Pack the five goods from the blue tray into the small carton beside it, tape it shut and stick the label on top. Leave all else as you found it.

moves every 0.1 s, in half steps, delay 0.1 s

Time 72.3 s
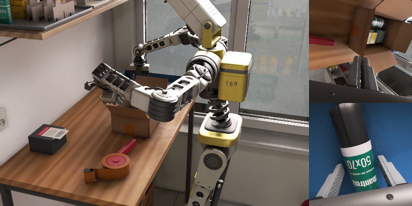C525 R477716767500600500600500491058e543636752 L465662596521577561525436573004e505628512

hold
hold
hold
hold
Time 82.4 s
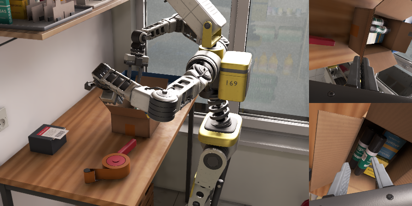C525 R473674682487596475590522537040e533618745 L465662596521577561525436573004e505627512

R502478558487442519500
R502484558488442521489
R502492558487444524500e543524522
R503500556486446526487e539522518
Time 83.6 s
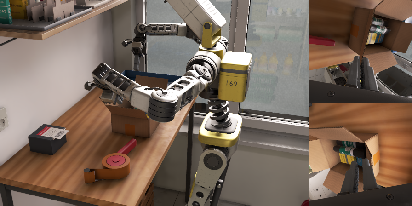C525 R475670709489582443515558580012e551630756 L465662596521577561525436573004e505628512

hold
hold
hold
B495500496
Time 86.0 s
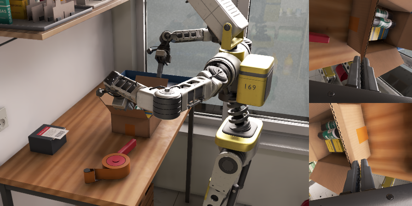C525 R504681705483582445525557578004e585634748 L474674603522577560526436572004e509627515

R483494449509500499500 L501544539
R485480453512500497500 L510532543500498500500
R484476451517500494500e453466484 L515518547
R483482449521500492500 L514506550
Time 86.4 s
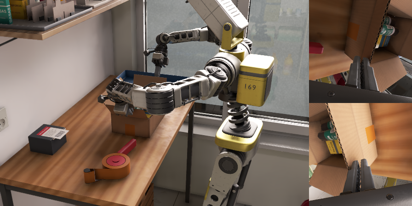C525 R501679695484586452526550582004e578632747 L474683612520577561524436573004e503626519

R483492449525500492500 L515496552
R485500448528500492500 L518492552
R485510448528500492500 L519496554
R484518451525500492500 L518504552
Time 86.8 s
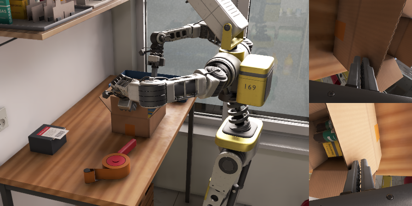C525 R497678684490595470529532590004e565625741 L477682623520577561524436573004e497623525

R485526456527500491500 L517512551
R486534457527500491500 L516520549
R489542462525500492500 L515528544
R491548470522500494500 L512536539
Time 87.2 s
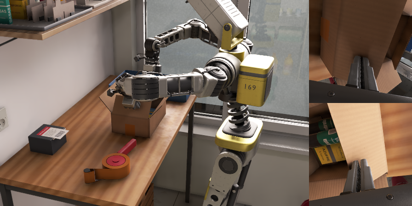C525 R494685675497599490531510595003e551621730 L481686633520577561524436573003e491621533

R494550478514500496500 L510540529
R496546486506500499500 L507540519e485506525
R497530495502500499500e488510488 L505528511
R499512498e494502494
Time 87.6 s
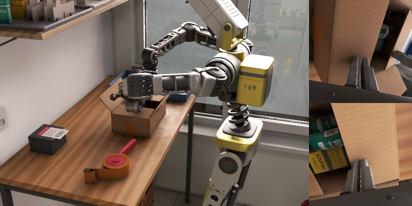C525 R493694671499600500531500595004e543624722 L483693638520577561524436573004e487622540

Re499498498
hold
hold
hold
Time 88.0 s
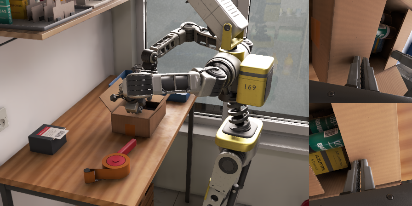C525 R493694671500600500531500595004e542623721 L483694639520577561524436573004e487622541

R495502484500500500532
R490502469500500500540
R487502459500500500540
R486502462500500500540
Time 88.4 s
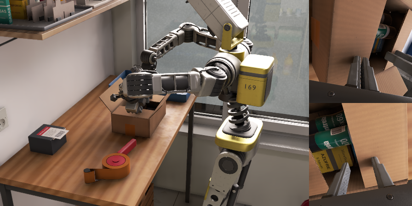C525 R492694666500600500531500595052e540624719 L483694639520576561524436573003e487622541

R485502460497500499540
R487504468500500500526 L496500498
R491502477 L489482490
L476460484
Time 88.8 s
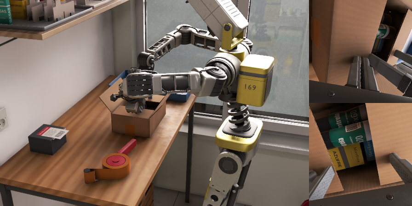C525 R489694659500600501530499595106e536624712 L483693639520577561524436573003e487622541

L448444492
R498502497 L424438506
L410442522
L406450529e477486551
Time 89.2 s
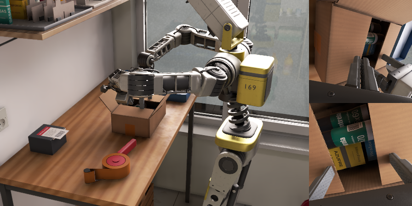C525 R489694659500600501531499595106e535624712 L471681638520577561524436573004e488621540

L403454533e474488565
L401456537e474496572
L400470540e474504584
L399488543
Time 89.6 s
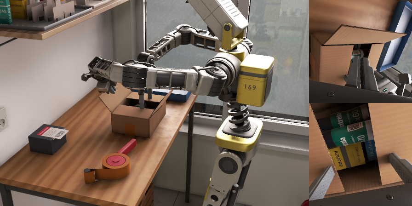C525 R489694659500600501531500595106e535624711 L450672646520577561524436573004e482619553

L416514539
L439540530
L472554512
L503554498
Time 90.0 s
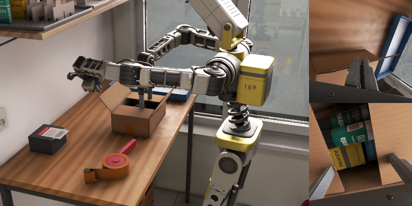C525 R489694659500600500531500595106e535624711 L435676653521577561524436573004e478624572

L529524487
L544490485
L551470483
L554470481
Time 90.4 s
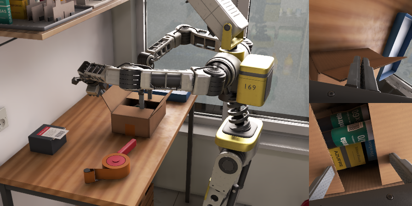C525 R489694659500600500531500595106e535624712 L441678651520577561524436573004e478626566

L557476482
L559488481
L559504481
L559516481
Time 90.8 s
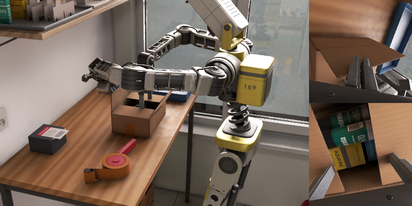C525 R489694658500600500530500595106e535624712 L453675647519577561524436573004e481622555

L555532483
L549542484
L541554487
L531564490e503516489
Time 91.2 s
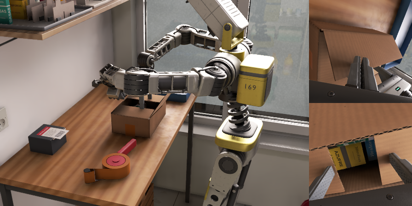C525 R489694658500600500530500595105e535624711 L464681644519576562524435573003e484623547

L519564493e499516498
L508558498e496518505
L500538500
L496518500
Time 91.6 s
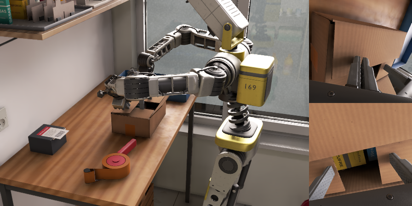C525 R489694658499600500530500595106e535624712 L469692642520576561523435573003e484626545

hold
hold
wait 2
R497500502
hold
